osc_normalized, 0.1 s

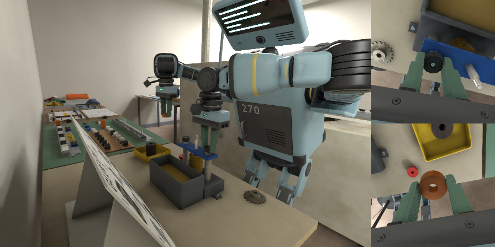R 440 -258 208, 0 0 -100, 1 -100 0, 37. L 473 60 154, 0 -1 -100, 8 -100 1, 25. Base. Camera 873 472 369, -58 -78 -24, -80 59 2

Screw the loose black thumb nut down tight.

[0.000, 0.000, 0.000, 0.000, 0.000, 0.000, 0.47, 0.002, 0.005, -0.001, -0.003, -0.010, -0.354, 0.71, 0.000, 0.000, 0.000]
